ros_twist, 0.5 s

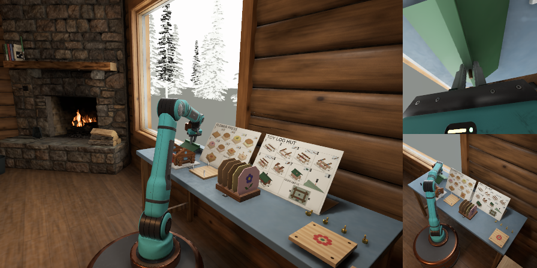R 676 488 73, 6 34 -94, -99 16 0, 17. Base. Camera -448 -938 540, 63 74 -21, 76 -64 3

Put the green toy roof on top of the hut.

twist: {linear: {x: -0.097, y: -0.040, z: 0.207}, angular: {x: -0.01, y: 0.01, z: 0.04}}
gripper: {position: 0.000}
cmd_vel: {linear: {x: 0.000, y: 0.000}, angular: {z: 0.000}}
